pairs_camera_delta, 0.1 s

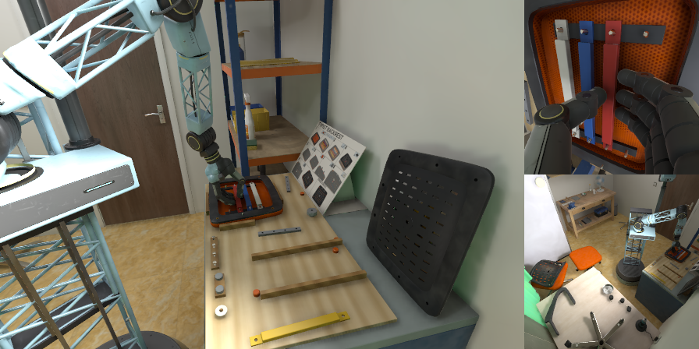R -114 86 1085, 39 80 45, -90 43 1, 12, tips 0 -19 176, 30 17 178, 0 17 178, -30 17 178. Base. Camera 588, -5 -90 -43

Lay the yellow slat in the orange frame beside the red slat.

position x=+1 y=+0 z=+0 grip=+1 thumb thumb_x=+0 thumb_y=+0 thumb_z=+0 index index_x=+0 index_y=+0 index_z=+0 middle middle_x=+0 middle_y=+0 middle_z=+0 ring ring_x=+0 ring_y=+0 ring_z=+0 | base forward=+0 left=+0 turn_left=+0.0
